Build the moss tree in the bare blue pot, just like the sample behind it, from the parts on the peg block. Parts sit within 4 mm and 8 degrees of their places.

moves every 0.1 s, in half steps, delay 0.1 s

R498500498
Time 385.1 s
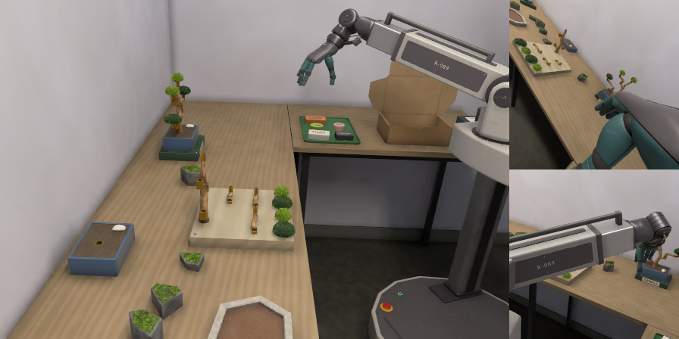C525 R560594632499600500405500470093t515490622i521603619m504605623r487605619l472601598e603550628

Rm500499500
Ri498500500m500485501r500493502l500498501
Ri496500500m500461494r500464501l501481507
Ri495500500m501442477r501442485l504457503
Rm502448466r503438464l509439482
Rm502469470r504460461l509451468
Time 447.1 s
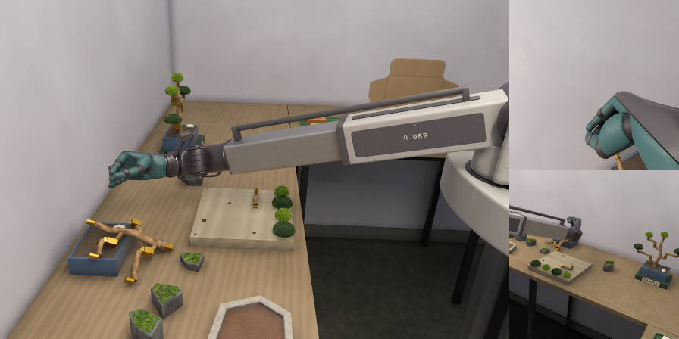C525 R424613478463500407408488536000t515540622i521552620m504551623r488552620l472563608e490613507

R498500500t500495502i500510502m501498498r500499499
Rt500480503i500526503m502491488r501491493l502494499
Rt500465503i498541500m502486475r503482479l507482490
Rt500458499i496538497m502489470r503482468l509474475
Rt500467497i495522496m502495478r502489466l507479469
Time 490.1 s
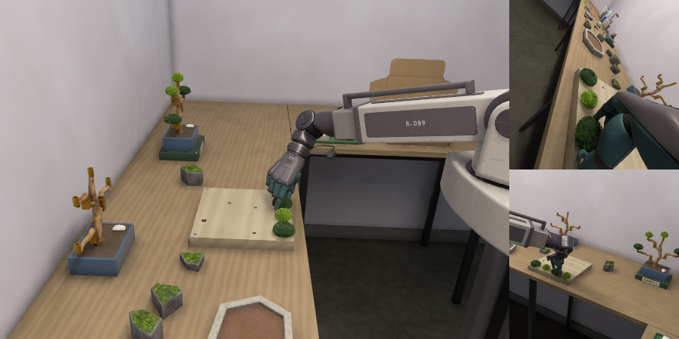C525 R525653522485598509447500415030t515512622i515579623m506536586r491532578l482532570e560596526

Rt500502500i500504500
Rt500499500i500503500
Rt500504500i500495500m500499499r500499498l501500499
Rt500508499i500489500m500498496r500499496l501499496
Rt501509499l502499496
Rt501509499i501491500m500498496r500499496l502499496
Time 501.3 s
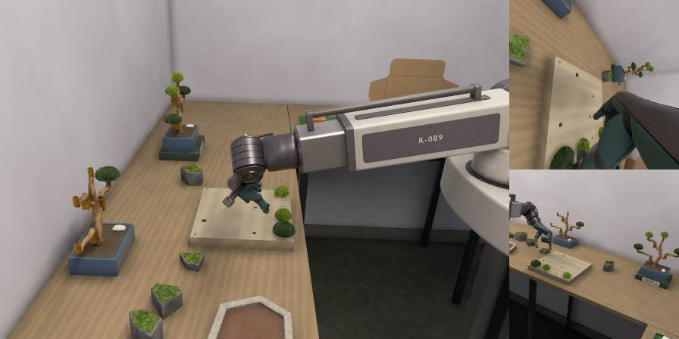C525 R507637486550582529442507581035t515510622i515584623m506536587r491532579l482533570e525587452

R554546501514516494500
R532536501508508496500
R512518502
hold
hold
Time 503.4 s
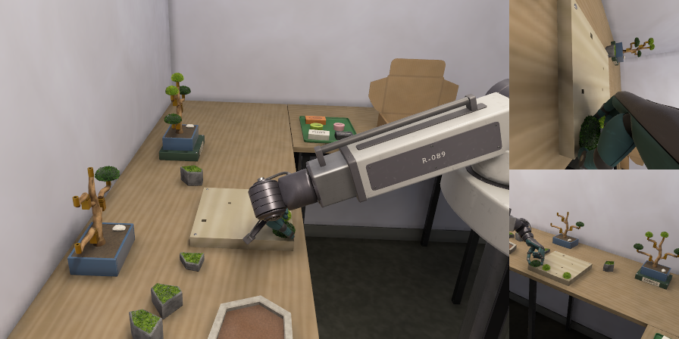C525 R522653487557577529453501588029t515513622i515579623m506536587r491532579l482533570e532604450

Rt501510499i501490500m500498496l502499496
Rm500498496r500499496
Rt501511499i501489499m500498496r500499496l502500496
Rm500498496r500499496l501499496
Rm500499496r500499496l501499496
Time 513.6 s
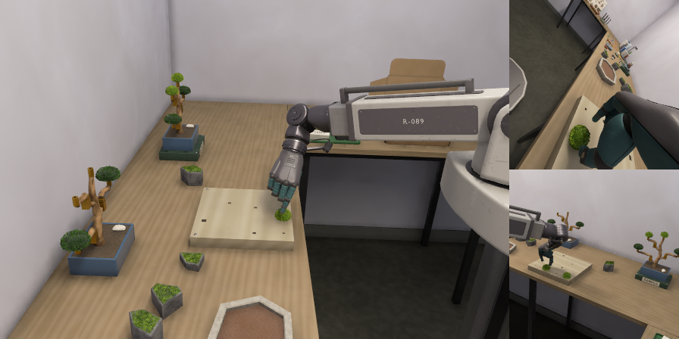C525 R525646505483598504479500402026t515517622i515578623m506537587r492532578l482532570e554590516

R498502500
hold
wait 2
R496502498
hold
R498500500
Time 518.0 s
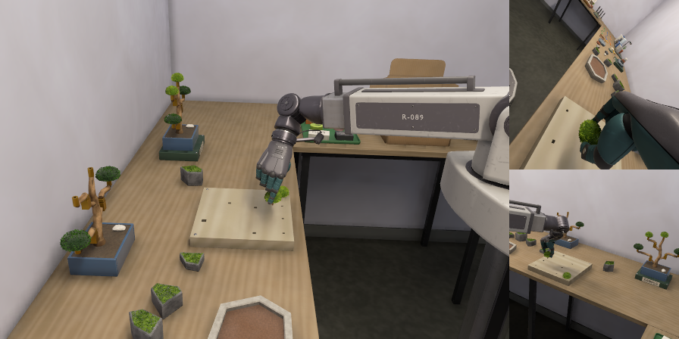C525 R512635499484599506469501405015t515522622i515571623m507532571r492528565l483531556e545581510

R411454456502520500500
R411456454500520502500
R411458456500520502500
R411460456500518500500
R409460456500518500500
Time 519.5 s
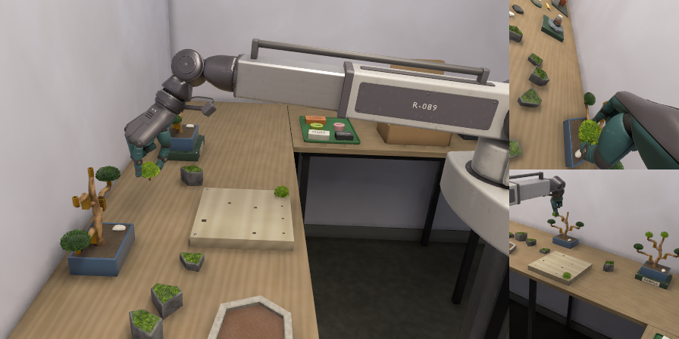C525 R443602463490598515426503432015t515522622i515571623m507532571r492528565l483531556e493554476

R405478454500520504500
R405486454500522504500
R405496456502522504500
R413508458502520502500
R437522469502516502500
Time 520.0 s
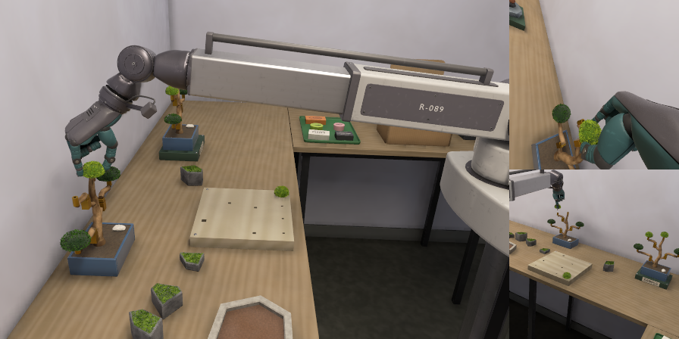C525 R418598451492598518415502448015t515522622i515571623m507532571r492528565l483531556e471549461

R464528485500510502500
R486518494500504502500
hold
hold
hold
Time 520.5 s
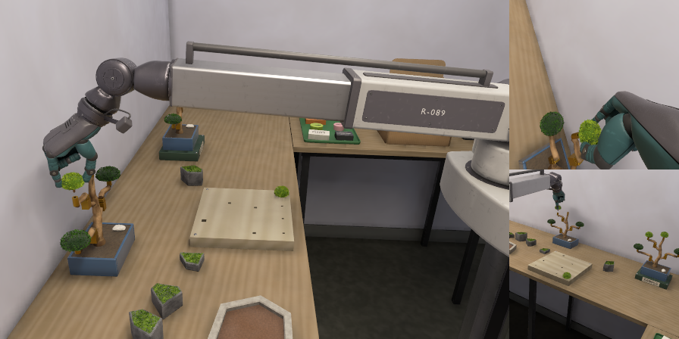C525 R411602447492598519411502454015t515522622i515571623m507532571r492528565l483531556e463553454

hold
hold
R500500502
hold
R500500502
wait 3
R498504500500498498500
R496510500500498496500
R496510500498498496500
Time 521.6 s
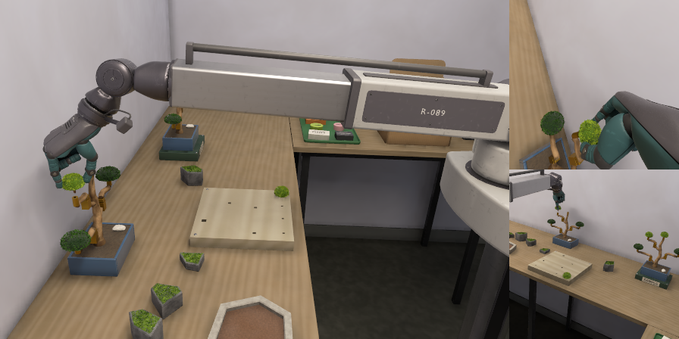C525 R411603447493598519412503453015t515522622i515571623m507532571r492528565l483531556e462554455

R498508500498498496500
R500508500
R500506500
R500504500
R500504502
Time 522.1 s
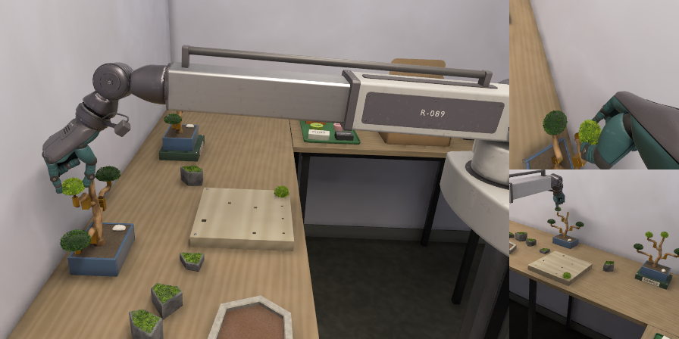C525 R411605447495598518412504452015t515522622i515571623m507532571r492528565l483531556e461555455

R500504502
R498504502
R498504500
R500506500
R500506502
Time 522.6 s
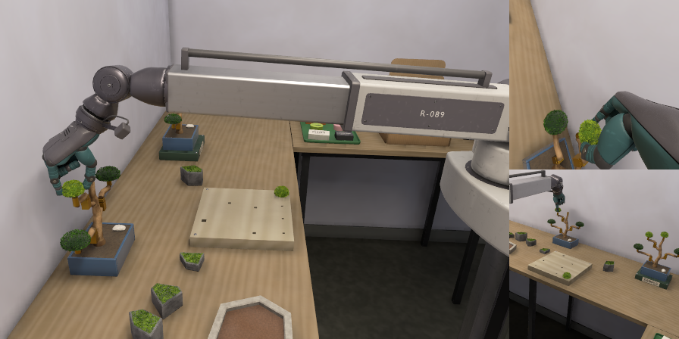C525 R411606447495598518412504452015t515522622i515571623m507532571r492528565l483531556e461557455

R500508502
R500510502
R500510502
hold
hold
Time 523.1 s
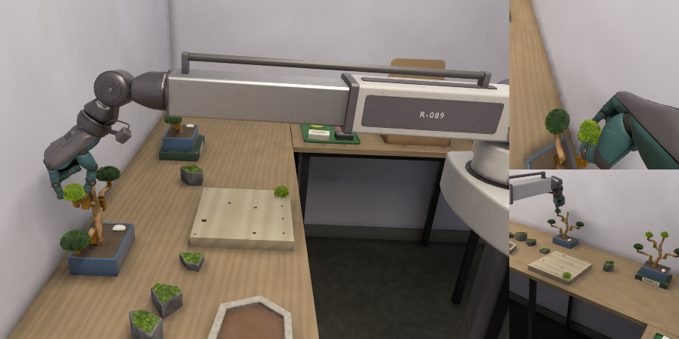C525 R411608447495598518412504452015t515522622i515571623m507532571r492528565l483531556e461558455

R500500502
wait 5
Rt500506499i501494499
Rt499500500i500501500r500500499
Rt500499500r499500500
Rr499500500
Rt500499500i500501500r501500500
Rt500499500r501500500
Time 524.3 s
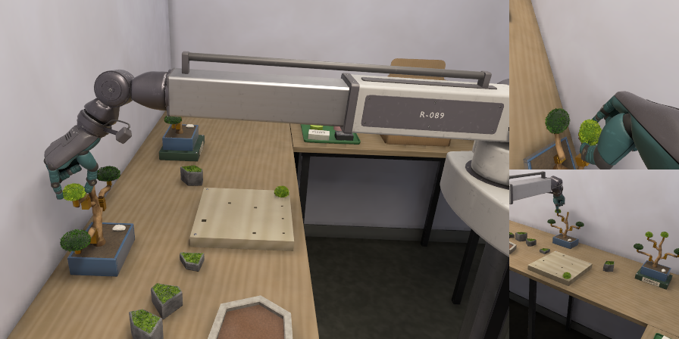C525 R411608447495598518412504452017t515520622i515574623m507532571r492528565l483531556e461558455

Rt500495500i500505500m500500501l500500501
Rm500500506r499501505l499500505
Rt500497500m500502510r499501506l500499507
Rm500502511l500501509
R500488500m499503509r499502506l500501505
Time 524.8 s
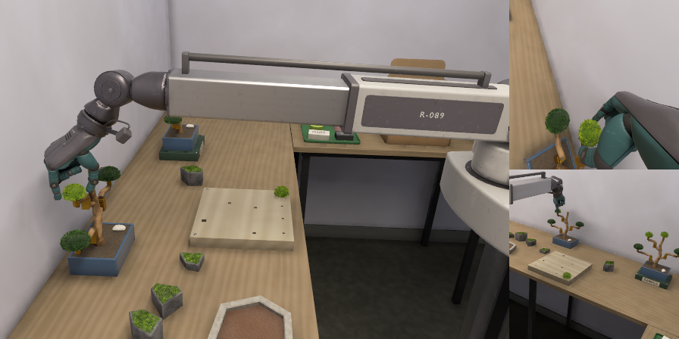C525 R411608447495598518412504452024t515516622i515578623m507533578r492529570l483530562e461558455

R504468500m499503506r499502505l500501504
R520456512500498502500m500501503r499502504
R547456533m500501503r500501503l500501502
R569468551498496502500m500501502l500501502
R579484561496496502500l500501502
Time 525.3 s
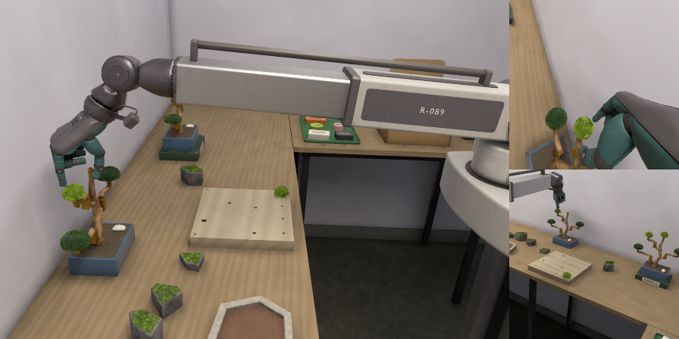C525 R418599452494598518413503451026t515516622i515579623m506535586r491531577l482531567e471551461

R583500566498496502500l500501504
R583510568498496502500l500501503
R583516566498496500500
R583522566
R581526564500496500500
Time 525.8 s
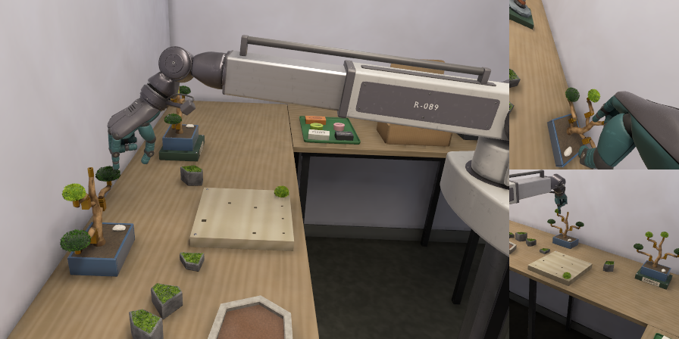C525 R438600468490598516415500448026t515516622i515579623m506536587r491532578l482532570e489553475

R579528565
R579532565500498498500
R579534565500496498500
R579536563
R579538563500498498500
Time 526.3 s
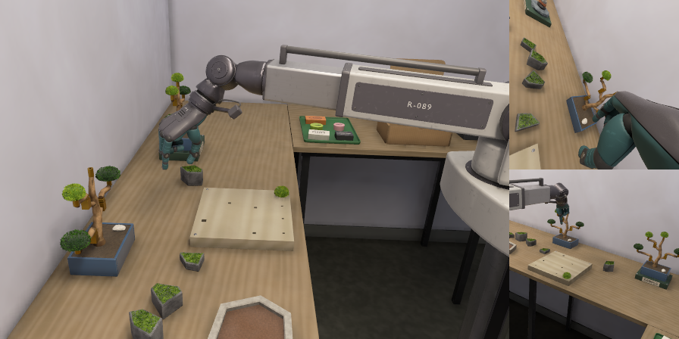C525 R463609487489598515417499445026t515516622i515579623m506536587r491532578l482532570e515561493

R577538563
R577536563500498498500
R577538563502496498500
R577538563502496498500
R577538561
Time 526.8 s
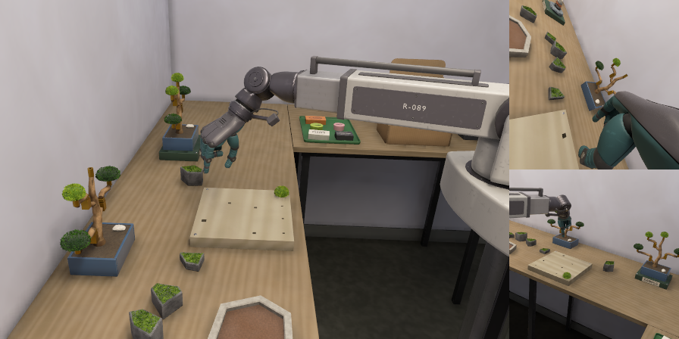C525 R482618503489598515418500443026t515516622i515579623m506536587r491532578l482532570e531568504

R577538561500498498500
R577538561
R577538563500498498500
R577540563500496498500
R575540563
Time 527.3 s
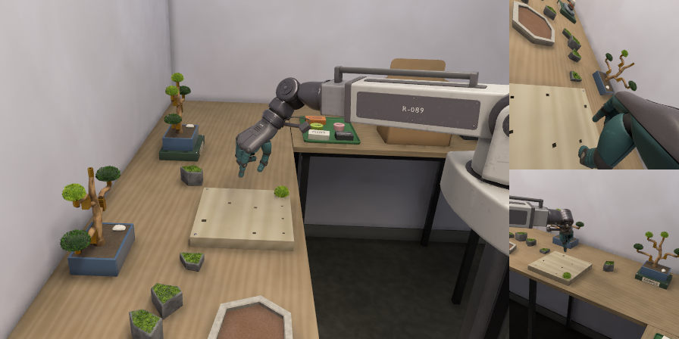C525 R504629520489598514419500441026t515516622i515579623m506536587r491532578l482532570e549576517

R573544561500498498500
R571548559500498500500
R557550549500498500500
R537548533500498498500
R516534518
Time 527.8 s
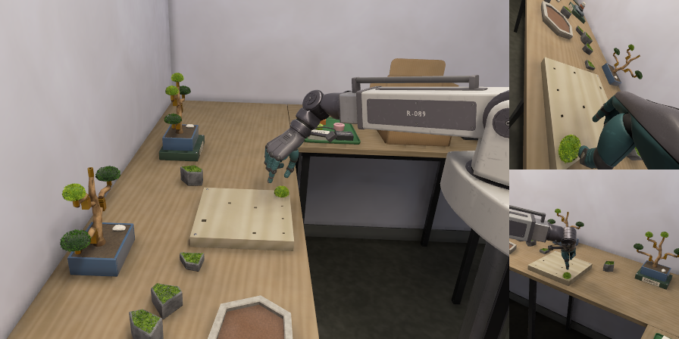C525 R524643537488598513421498439026t515516622i515579623m506536587r491532578l482532570e566589532

R504516506
hold
hold
hold
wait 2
R496500496
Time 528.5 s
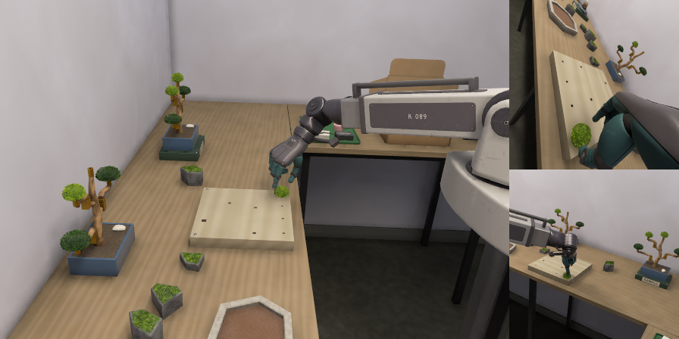C525 R526646538489598513421499439026t515516622i515579623m506536587r491532578l482532570e567590533

hold
hold
hold
R496514500
R494528500
R494534502
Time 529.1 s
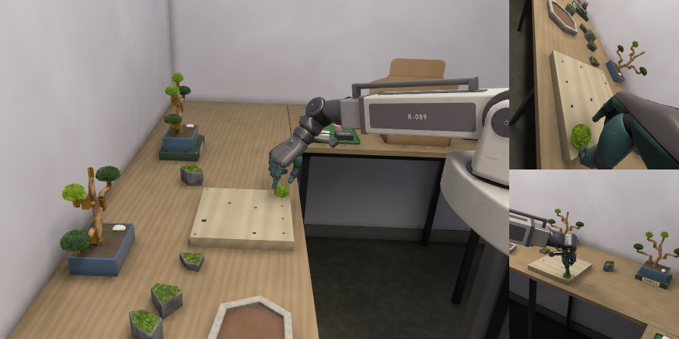C525 R525648538489598513421499439026t515516622i515579623m506536587r491532578l482532570e566593533

R496530502
R498518500502500498500
hold
R498500500
Rt500501500i500499500
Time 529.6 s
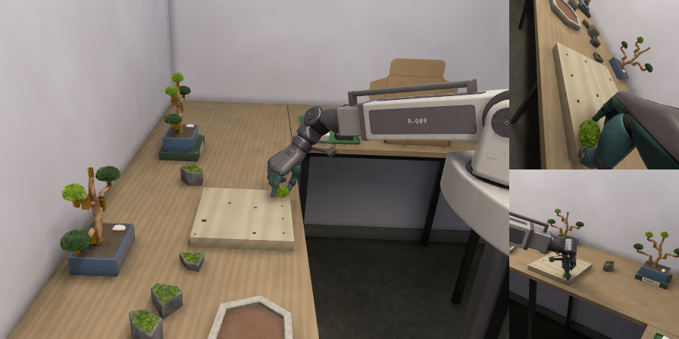C525 R525653538490598514421500439026t515516622i515579623m506536587r491532578l482532570e565596533

Rt500504500i500496500
hold
Ri500495500
Rt500502500i500494500
Rt500503500i500494500
Rt500504500i500494500
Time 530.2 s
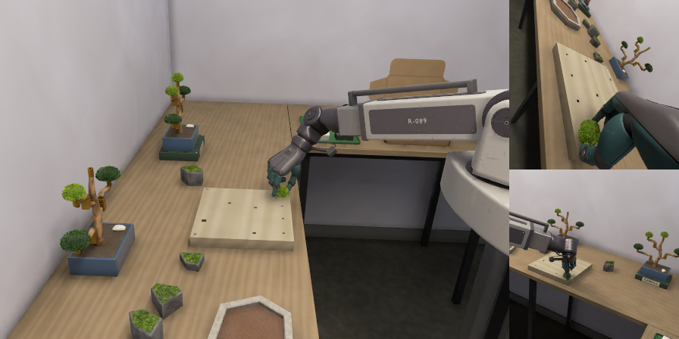C525 R525653538490598514421500439020t515520622i515573623m506536587r491532578l482532570e565596533

Rt500504499m500500499
Rt501508498i501491499m500499497r500499496l501499498
Rt501512497i502489498m500498496l501499496
Rt501511497m500498496r500499496
Rt501513497i502487498m500498496r500499496l502499496
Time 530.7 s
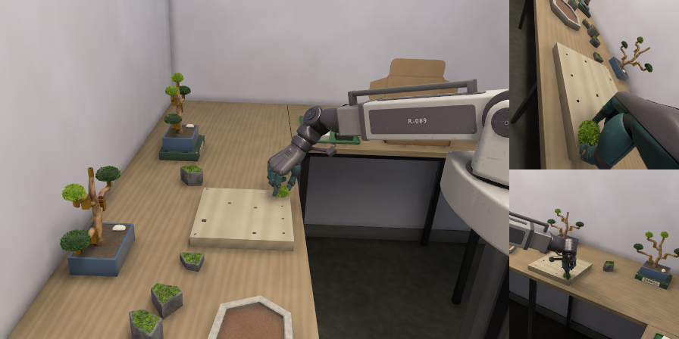C525 R525653538490598514421500439017t515521622i515571623m506535584r492531576l483531567e565596533

Rm500498496r500499496l502500496
Ri501486498m500499496r500499496l501500496
Rm500499496r500499496l501499496
Rm500499496r500499496l500499496
R498496498m500499496r500499496
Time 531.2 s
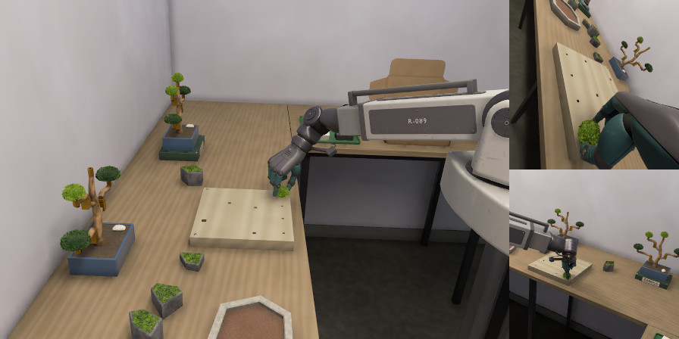C525 R525653538490598514421500439016t515521622i515570623m506533579r492530571l484531562e565596533

R498490498m500499496r500499496l500500498
R498484500m500499496r500499496l500501498
R498480500
R498476500m500500497r500500497
R496470498
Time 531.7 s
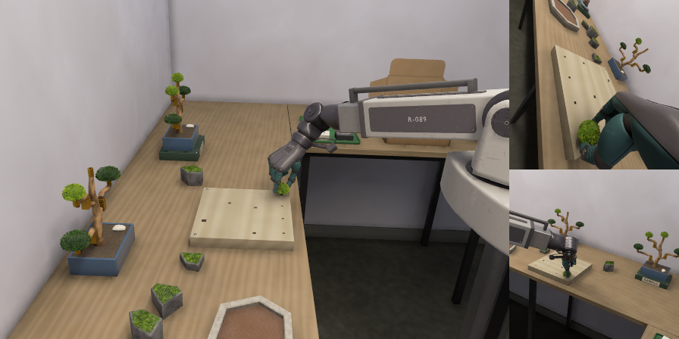C525 R525650538490598514421500439015t515521622i515570623m507532573r492528566l483531557e565593533

R482456490
R466446479500502500500m500501498r500501498
R443442465500504500500
R425442453500506500500
R415446450500506500500
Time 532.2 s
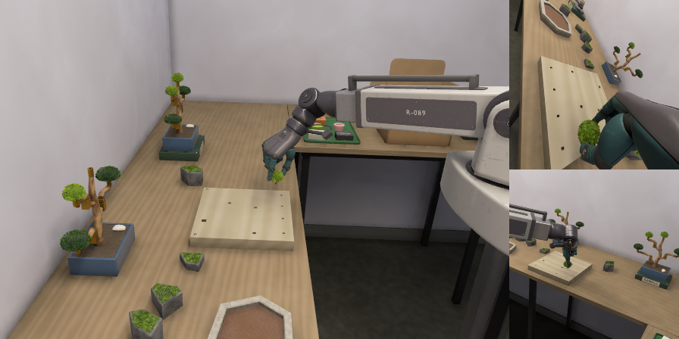C525 R516636533490598514420501440016t515521622i515570623m507533570r492529565l483531557e556580527

R413450448500506500500
R413452448500508502500
R413452448500508502500
R411452448500506502500
R411452448498506500500
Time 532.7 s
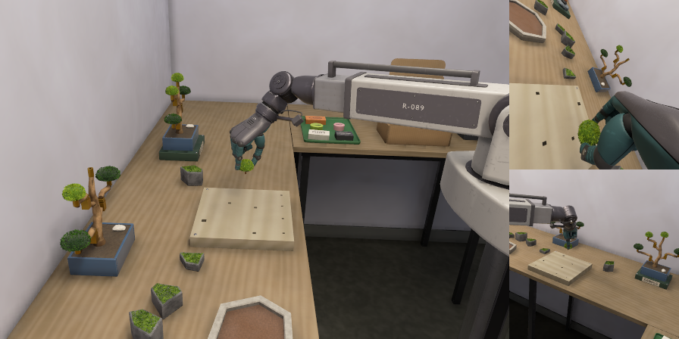C525 R495623520491598515416501446016t515521622i515570623m507533570r492529564l483531557e541571517

R413452448498506500500
R413454448500506502500
R413452448500506502500
R413452448500506502500
R413454448500506502500
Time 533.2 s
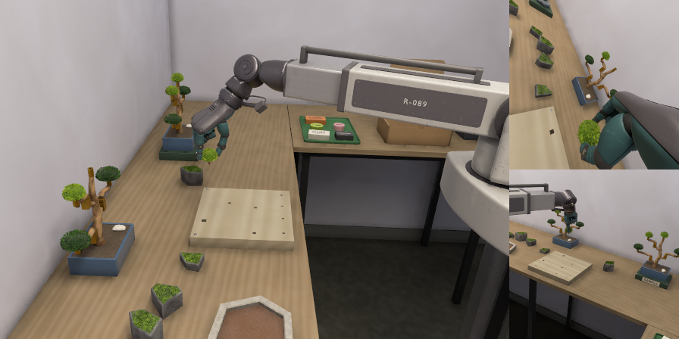C525 R469608504493599515413501451016t515521622i515570623m507533570r492529564l483531557e516558502

R413456446500508502500
R413458446500508500500
R411458446500508500500
R409460446500508502500
R409466446500508502500
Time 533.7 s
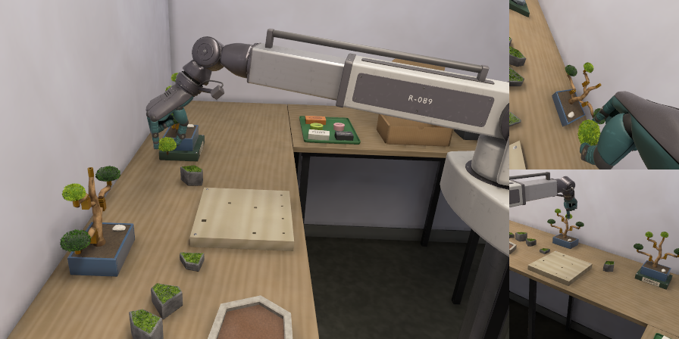C525 R446596489494598516410502457016t515521622i515570623m507533570r492529564l483531557e494548489

R409470446500510500500
R407476444502510500500
R407486442502510500500
R411498446502510502500
R433514459502510502500
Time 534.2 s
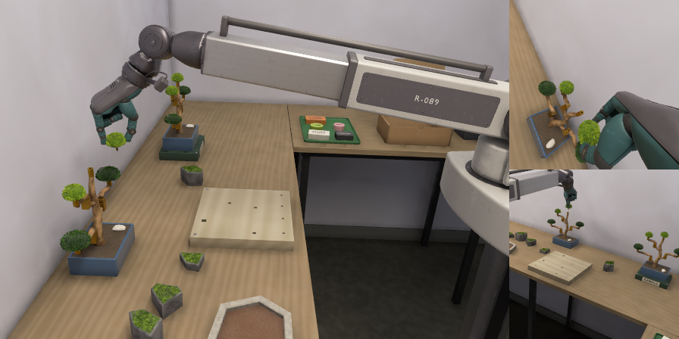C525 R423590475496598518406503465016t515521622i515570623m507533570r492529564l483531557e474543476

R458526475
R480520488
hold
hold
hold
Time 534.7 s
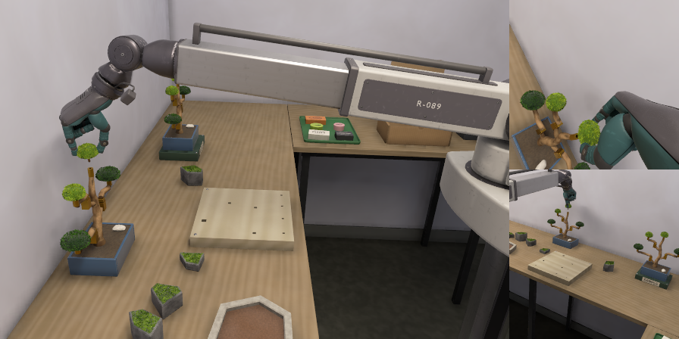C525 R413594468496598519405502469016t515521622i515570623m507533570r492529564l483531557e464546469

hold
hold
R500500502
R502500502
R502500502
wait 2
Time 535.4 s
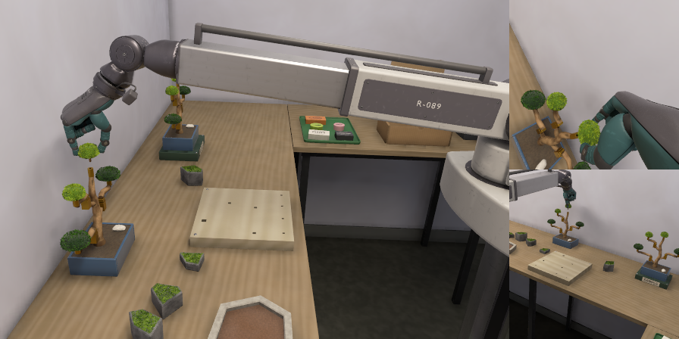C525 R413594468496598519405502469016t515521622i515570623m507533570r492529564l483531557e465546470

R500500502500502500500
R498504502
R498508500
R498512500
R498512500t500512498r500500498
R498512502498500498500
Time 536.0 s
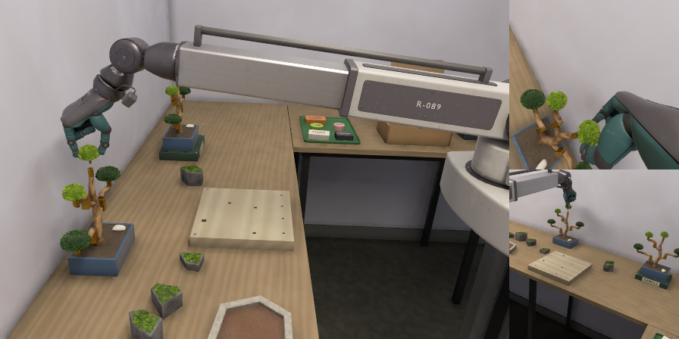C525 R413596469496598519405502470016t515521622i515570623m507533570r492529564l483531557e465548469

R498510502
R500508500
R500504500
R500504500
R500504502
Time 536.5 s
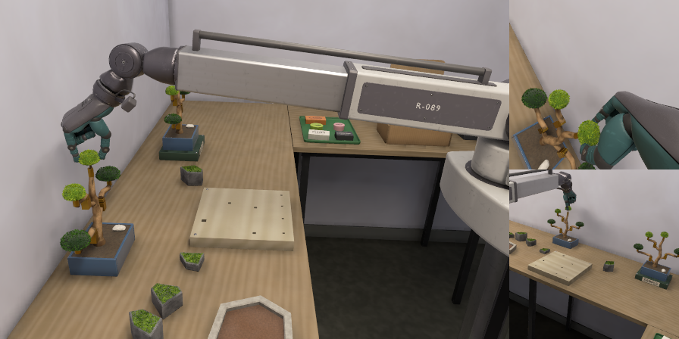C525 R413598469497598518405502470016t515520622i515570623m507533570r492529564l483531556e464550470

R500504500
R500504500
R500506500
R500506502
R500508502
